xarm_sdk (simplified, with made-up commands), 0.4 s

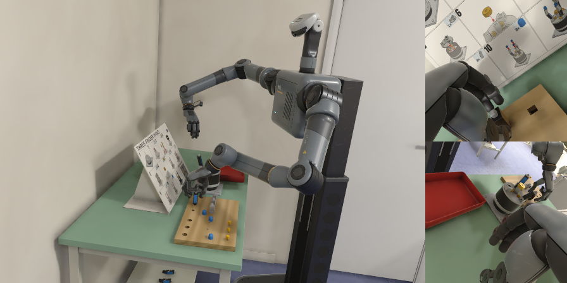R 428 -478 170, -1 0 -100, -18 98 0, 36, tips 17 20 123, 26 73 125, 6 73 124, -13 40 66. L 478 47 63, -1 0 -100, -96 28 1, 31, tips 17 -23 124, 26 -71 125, 6 -71 125, -13 -40 67. Base. Camera 692 1313 679, -20 -94 -29, -98 18 8
right.set_servo_cartesian([427.7, -478.5, 170.4, 179.9, -0.4, -169.4])
right.set_gripper_position(318)
right.move_thumb(16.9, 20.2, 123.1)
right.move_index(25.9, 72.5, 124.6)
right.move_middle(5.6, 72.6, 124.4)
right.move_ring(-13.1, 39.8, 66.4)
left.set_servo_cartesian([478.4, 46.6, 63.5, 179.7, 0.0, -106.2])
left.set_gripper_position(272)
left.move_thumb(16.9, -23.5, 123.5)
left.move_index(25.7, -70.9, 124.9)
left.move_middle(5.6, -70.5, 124.6)
left.move_ring(-13.1, -40.2, 66.5)
base.move(0.0, 0.0, 0.0)

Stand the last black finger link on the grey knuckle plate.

right.set_gripper_position(317)
right.move_thumb(17.0, 20.2, 123.1)
right.move_index(25.8, 72.5, 124.6)
right.move_middle(5.6, 72.5, 124.3)
right.move_ring(-13.3, 39.9, 66.0)
left.set_servo_cartesian([478.5, 46.6, 63.7, 179.7, 0.0, -106.2])
left.set_gripper_position(169)
left.move_thumb(16.9, -28.5, 123.5)
left.move_index(24.6, -63.7, 125.0)
left.move_middle(5.6, -64.5, 124.7)
left.move_ring(-13.2, -40.2, 66.6)
base.move(0.1, 0.0, 0.0)
